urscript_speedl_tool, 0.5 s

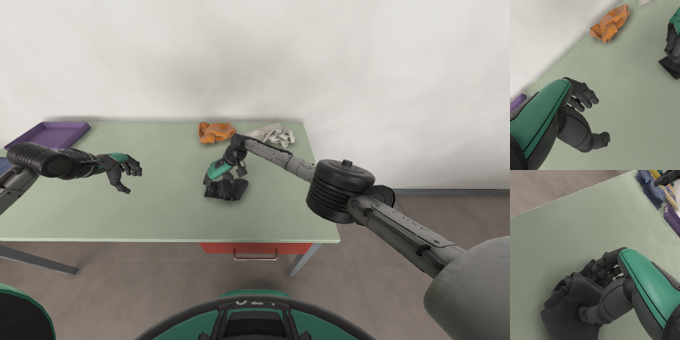R -133 550 399, 3 100 0, -98 3 -18, 63, tips 15 6 124, 21 84 125, 4 83 125, -13 83 122, -29 85 111. L -385 421 328, 0 100 -1, 0 -1 -100, 52, tips 15 -13 124, 21 -80 125, 4 -81 125, -13 -81 121, -28 -83 110. Base. Head 0 46. Camera 1389, 0 75 66, 100 0 0

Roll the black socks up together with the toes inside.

speedl(in_tool([0.000, 0.013, -0.002, -0.09, 0.00, 0.00]), a=5) # right
rq_move(76) # right
set_thumb([0.000, 0.006, 0.000]) # right
set_index([0.000, 0.000, 0.000]) # right
set_middle([-0.001, 0.004, 0.001]) # right
set_ring([-0.001, 0.005, -0.001]) # right
set_little([0.002, 0.003, -0.001]) # right
speedl(in_tool([0.000, 0.000, 0.000, 0.00, 0.00, 0.00]), a=5) # left
rq_move(116) # left
set_thumb([0.000, 0.000, 0.000]) # left
set_index([0.000, 0.000, 0.000]) # left
set_middle([0.000, 0.000, 0.000]) # left
set_ring([0.000, 0.000, 0.000]) # left
set_little([0.000, 0.000, 0.000]) # left
set_base([0.000, 0.000, 0.000])
set_head([0.00, 0.00])
